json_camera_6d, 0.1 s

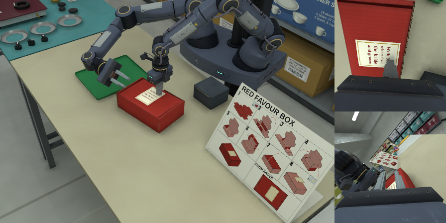R -176 -123 1471, 74 45 -49, -52 86 0, 24. L -34 -85 1541, -4 77 64, 66 -46 59, 0. Base. Camera 1052, 1 -75 -67
{"right": {"position": [-0.176, -0.123, 1.471], "rotation": [-0.423, -0.252, -0.870, -0.517, 0.856, 0.003], "gripper": 0.024}, "left": {"position": [-0.034, -0.085, 1.541], "rotation": [-0.746, -0.451, 0.490, 0.665, -0.458, 0.590], "gripper": 0.000}, "base": [0.000, 0.000, 0.000]}

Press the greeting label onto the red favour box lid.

{"right": {"position": [-0.197, -0.143, 1.481], "rotation": [-0.463, -0.182, -0.867, -0.481, 0.874, 0.073], "gripper": 0.024}, "left": {"position": [-0.033, -0.083, 1.544], "rotation": [-0.745, -0.451, 0.492, 0.666, -0.463, 0.585], "gripper": 0.000}, "base": [0.000, 0.000, 0.000]}
